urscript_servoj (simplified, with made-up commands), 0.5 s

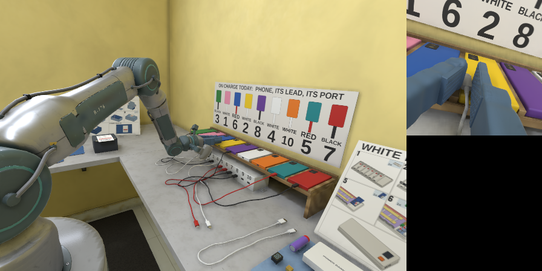R joints -62 63 83 -131 64 -25, 564 628 125, 95 31 -2, 31 -95 0, 11. Torso joints 143. Base. Camera 275 -291 426, 21 94 -28, 98 -21 4
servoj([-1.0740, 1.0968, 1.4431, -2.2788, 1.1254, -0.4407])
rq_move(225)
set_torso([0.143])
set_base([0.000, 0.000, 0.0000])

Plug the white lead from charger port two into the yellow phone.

servoj([-1.0909, 1.0089, 1.6234, -2.2782, 1.1519, -0.3851])
rq_move(240)
set_base([0.000, 0.000, -0.0001])
